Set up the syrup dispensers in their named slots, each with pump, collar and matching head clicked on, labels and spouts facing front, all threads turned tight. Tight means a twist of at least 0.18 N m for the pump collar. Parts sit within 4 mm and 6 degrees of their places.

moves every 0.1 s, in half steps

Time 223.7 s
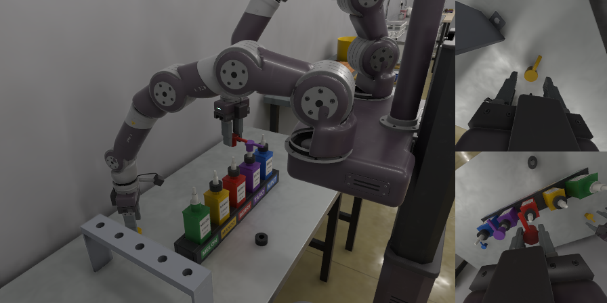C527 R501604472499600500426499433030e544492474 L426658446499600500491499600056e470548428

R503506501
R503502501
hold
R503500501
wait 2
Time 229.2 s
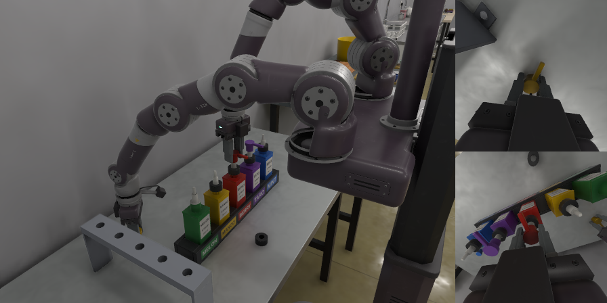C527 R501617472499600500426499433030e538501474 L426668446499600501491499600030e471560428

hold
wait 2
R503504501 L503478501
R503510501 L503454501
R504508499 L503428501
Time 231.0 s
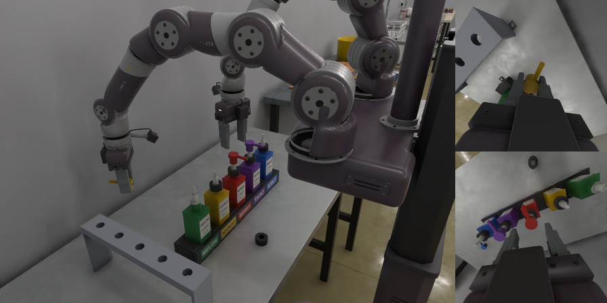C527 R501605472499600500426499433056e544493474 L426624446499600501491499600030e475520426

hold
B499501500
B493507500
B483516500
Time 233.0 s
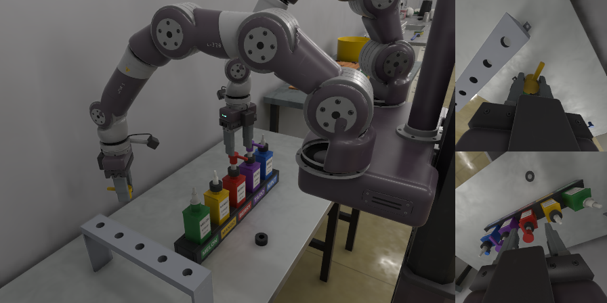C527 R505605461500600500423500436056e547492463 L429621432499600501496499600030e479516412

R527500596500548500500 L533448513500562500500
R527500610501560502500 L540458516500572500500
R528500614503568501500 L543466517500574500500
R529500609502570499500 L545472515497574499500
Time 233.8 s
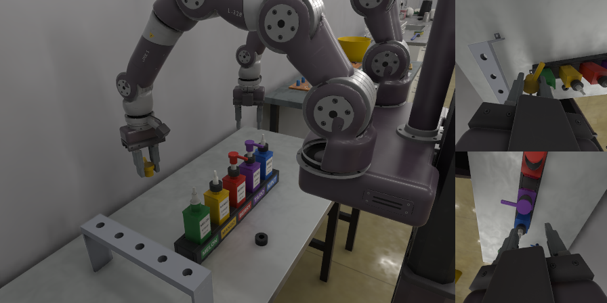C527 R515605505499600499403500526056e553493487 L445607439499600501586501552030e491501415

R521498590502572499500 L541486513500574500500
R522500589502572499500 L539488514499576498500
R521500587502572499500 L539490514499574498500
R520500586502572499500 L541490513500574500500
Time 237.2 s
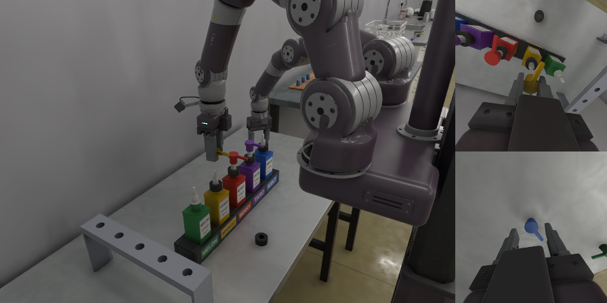C527 R529657570500600500595500531056e557551528 L487606454499600500460499408030e513491424

hold
L501504497
L499510496
L499520496
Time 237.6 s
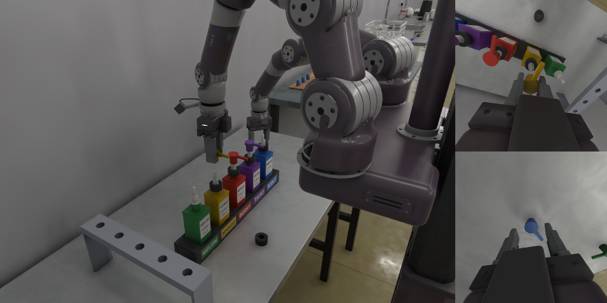C527 R529657570500600500595500531056e557551528 L487607454499600500460499408030e513491424

L501526497
L501526497
L501522497
L501516497
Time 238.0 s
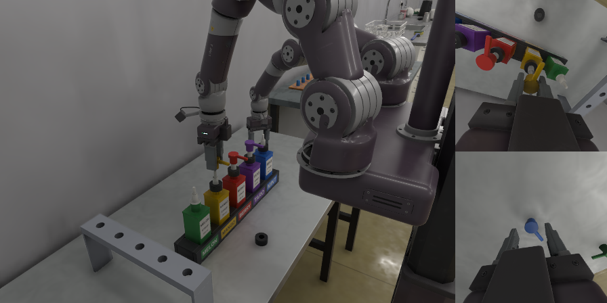C527 R529657570500600500595500531056e557551528 L487613454499600500460499408030e511495426

L501512497
L501508497
L501508497
L501508497
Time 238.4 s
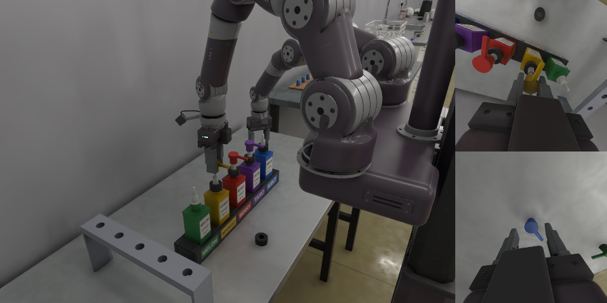C527 R529657570500600500595500531056e557551528 L487616454499600500460499408030e510497427

L501508497
L502508499
L502506499
L501504497
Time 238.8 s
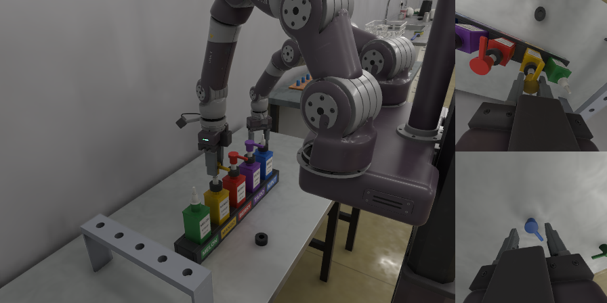C527 R529657570500600500595500531056e557551528 L487617454499600500460499408030e509498428

hold
hold
hold
L501506497
L501516497
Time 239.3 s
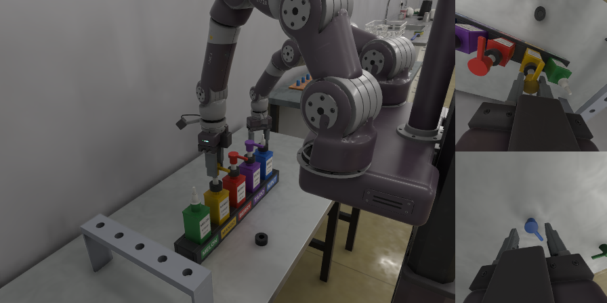C527 R529657570500600500595500531056e557551528 L487619454499600500460499408030e509499428

L501520497
L501518497
L502520496
L501524497
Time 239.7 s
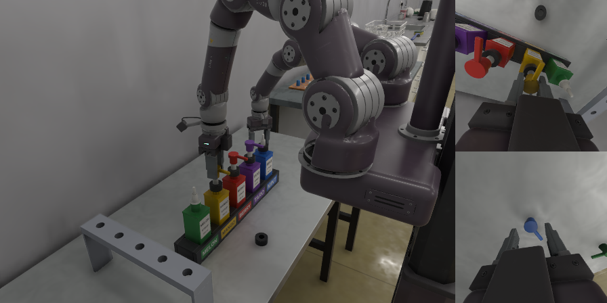C527 R530656570500600500595500531056e557551528 L487620454498600500460499408030e508500429

L501526497
R497502499
R497514499
R497526499
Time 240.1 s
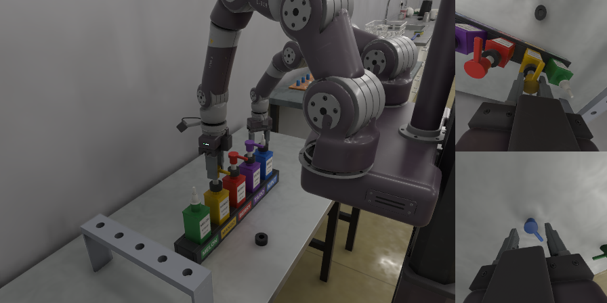C527 R530659570500600500595500531056e557553528 L487620454498600500460500408030e508500430

R499536498 L501516497
R497538499 L501506497
R499532498 L501498497
R499520498501500502500 L501490497
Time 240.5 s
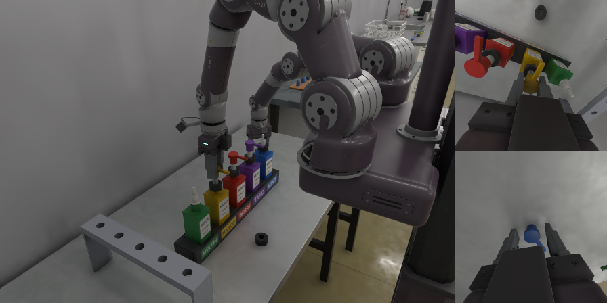C527 R529666570500600500595500531056e557561527 L487620454499600500460499408030e508500429

R502508496 L502486496
R503502498
hold
hold
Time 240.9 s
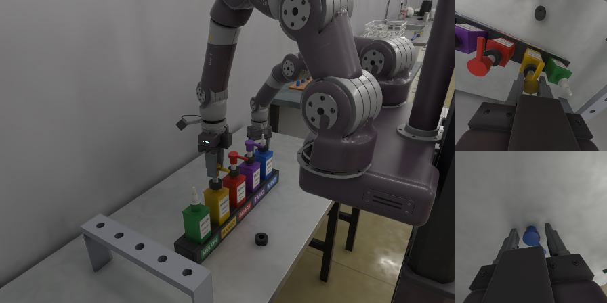C527 R529667570499600500595501531056e558563527 L487619454498600500460499408030e509499429

R501498497
R501498497500500500460
R501496497500500500460
R501496497500500500460
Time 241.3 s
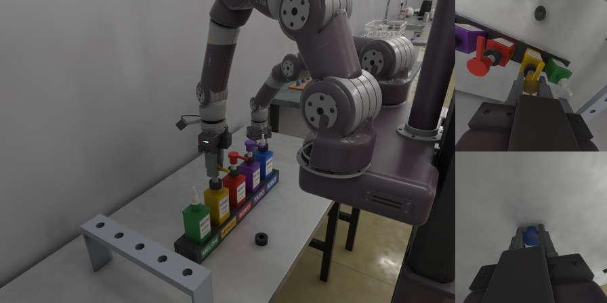C527 R529667570499600500595500531030e558563527 L487619454499600500460499408030e509499429

R501498497500500500490
R501498497500500500490
R501498497500500500490
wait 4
L501504497
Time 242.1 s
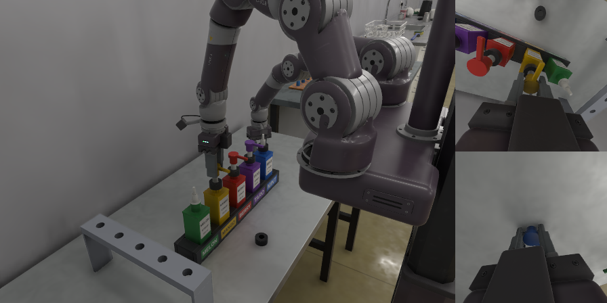C527 R529667570500600500595500531030e558563527 L487619454499600500460499408030e509499429

L501508497
L501508497
L501504497500500500526
hold
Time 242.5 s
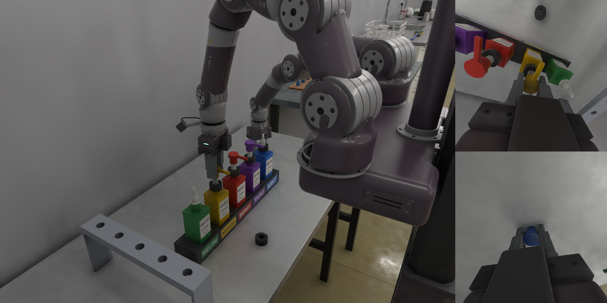C527 R529667570500600500595500531030e558563527 L487620454499600500460499408035e508500429

hold
hold
R501494497 L502496496
R501476497 L502478496
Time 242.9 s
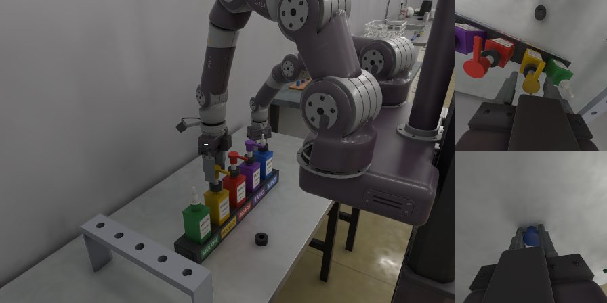C527 R529667570500600500595500531030e558563527 L487620454499600500460499408056e508500429

R502452496 L503456498502498499500
R502422489500498500500 L508438494502490499500
R502402479500496500500 L516432489500482500500
R500394468499494498500 L534446479500472500500
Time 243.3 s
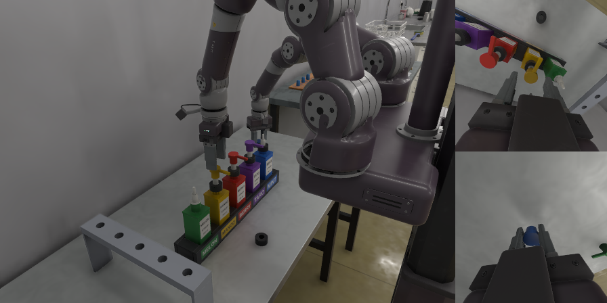C527 R529653568499600501595501532030e557546528 L488609453499600500466500406056e513492424

R500398458499492498500 L553466471500464500500
R499404445499492498500 L572488463500452500500
R498410433499492498500 L583506458502442499500
R498414423497492499500 L581522459502438499500
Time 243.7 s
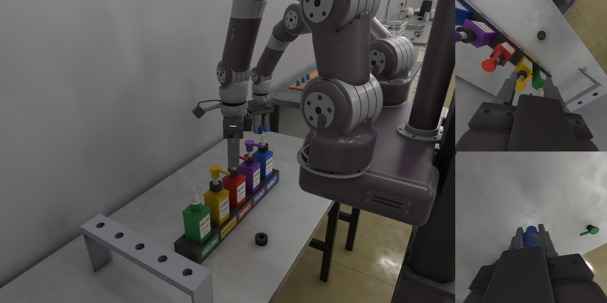C527 R529633558499600501593500538030e556523521 L502605446498600501500501400056e522485419

R498422416497492499500 L570536464501438497500
R495426411497492499500 L557552470501438497500
R495430409499492498500 L545566477499436498500
R497432407498492497500e501458466 L534578482500434500500e494562541
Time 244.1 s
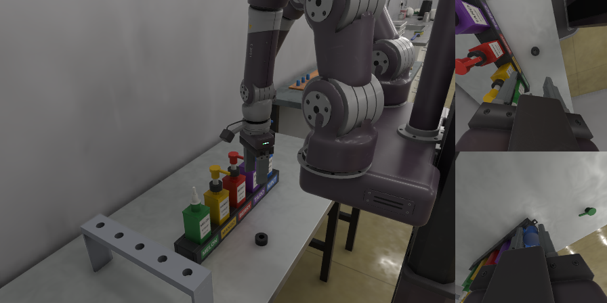C527 R528617540499600501590500543030e557505509 L515616440499600500544500410056e524491424

R496432406496492498500 L525586487502432499500
R496434403497492499500 L516596491502430499500
R497438405500494500500 L508602494500430500500e475598559
R496458417497496499500e505470465 L503606498503434501500e475606551
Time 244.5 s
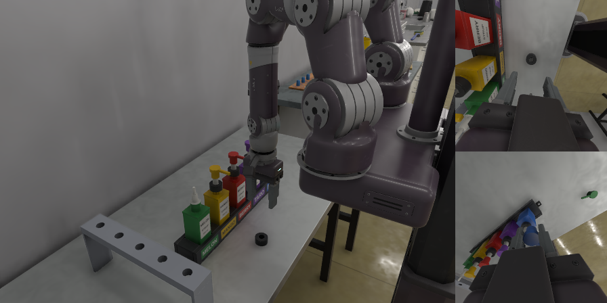C527 R528604521500600501588500548030e560491495 L519637438500600500582500443056e521509435

R496480435497496499500 L500606500503440501500
R499502460 L500590500502456499500
R501514480 L500566500500472500500
R500514493 L500540500501488502500
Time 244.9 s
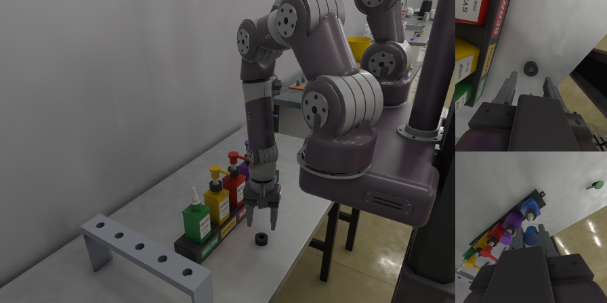C527 R527603512500600500587500549030e560489490 L519656438500600500596500474056e517528441

R501508497 L502522499
R502504499 L502510499
R502502499
hold
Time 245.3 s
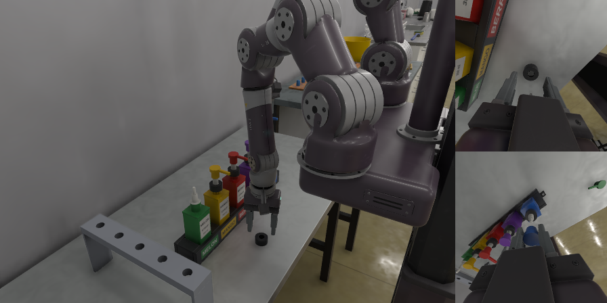C527 R527605512500600500587500549030e559490491 L519659438500600501597500475056e517532442

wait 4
L500500500
hold
hold
L502498499
hold
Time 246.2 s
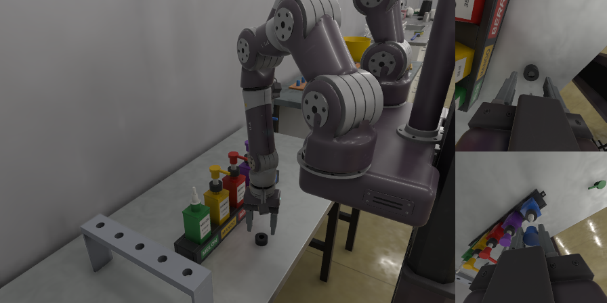C527 R527605512500600500587500549030e559490491 L519659439500600501597501474056e517532442

R501500497
R501506497500506500500
R501512497500510500500
R502520499500508500500
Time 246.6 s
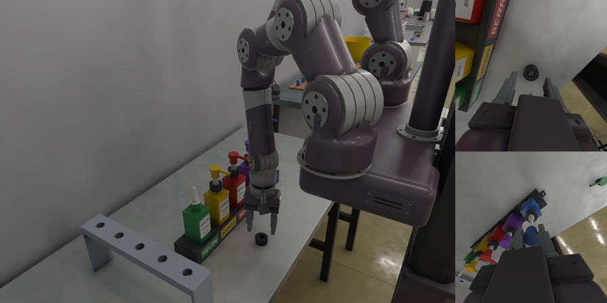C527 R527607512500600500589500546030e558491491 L519659439500600501597501474056e517532442

R502526499500504500500
R503526498
R501522497
R501516497
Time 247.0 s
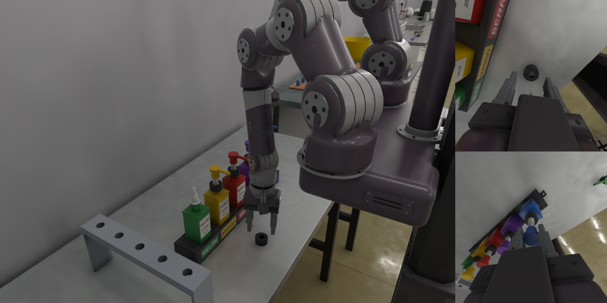C527 R527613512500600499590500544030e555494493 L519659439500600501597501474056e517532442

R501510497
R502508499
R502508499
R502508499
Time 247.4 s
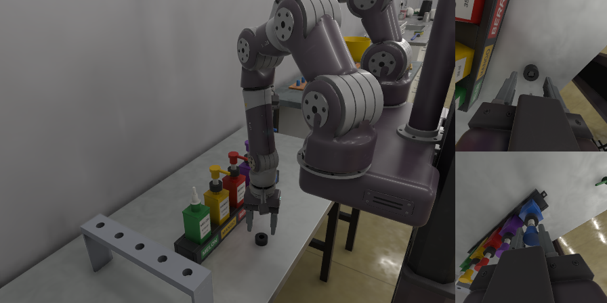C527 R527615512500600500590500544030e554496494 L519659439500600501597501474056e517532442

R501508497
R501508497
R501506497
hold
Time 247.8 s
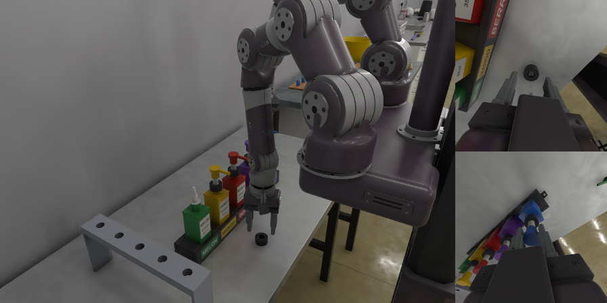C527 R527617512500600500590500544030e553497494 L519659439500600501597500474056e517532442

R502500499
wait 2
R501506497
R501516497
R502520499
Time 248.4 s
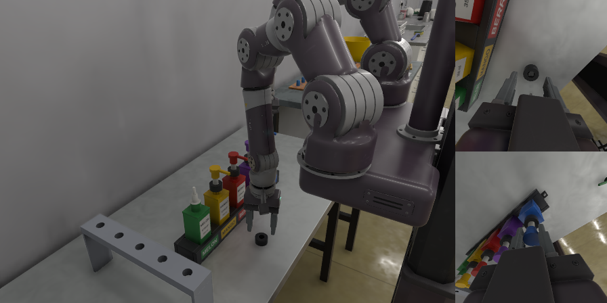C527 R527619512500600500590500544030e552499495 L519659439500600501597501474056e517532442

R502518499
R503520498
R503524498
R502524499
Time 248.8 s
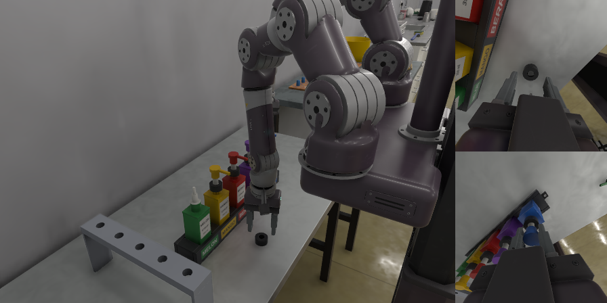C527 R527619512499600500590501544030e552500496 L519659438500600501597501474056e517532442

L498502501
L498512501
L498524501
R503516498 L498532501
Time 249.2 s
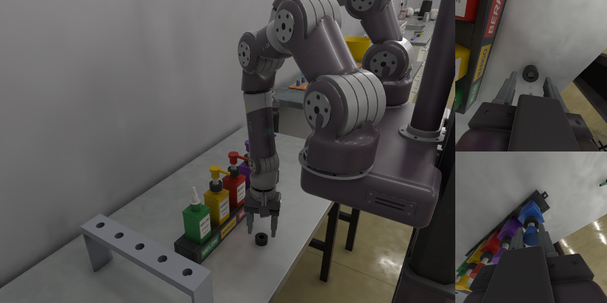C527 R527619512499600500590500544030e552500496 L519662438500600501597501474056e517535443

R503506498 L499532503
R502498499 L500526500
R502490499 L502518499
R502486496 L502510499
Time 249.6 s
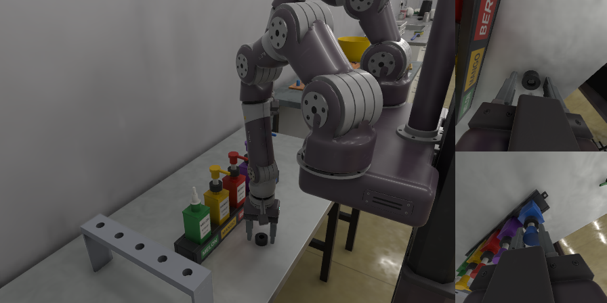C527 R527619512500600499590500544030e552499495 L519668439500600501597500475056e516541443

hold
hold
L501500497
hold
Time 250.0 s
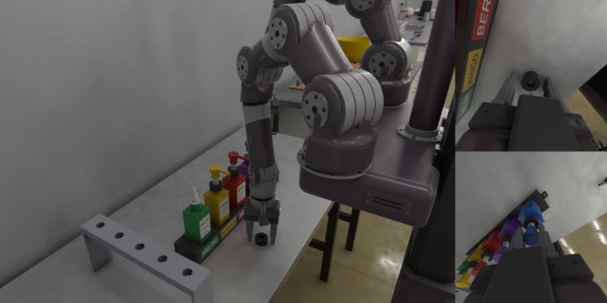C527 R527618512500600500590500544030e553498495 L519668438500600501597501474056e517541443

L501500497500500500460
R502496499 L502498499500500500460
L502498499500500500460
L502498499500500500490
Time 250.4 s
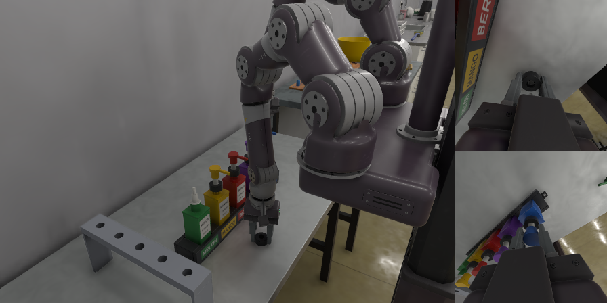C527 R527618512500600500590500544030e553498495 L519668439500600501597500474037e517541443

L501500497500500500490
L501500497500500500490
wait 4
R501504497
R501510497
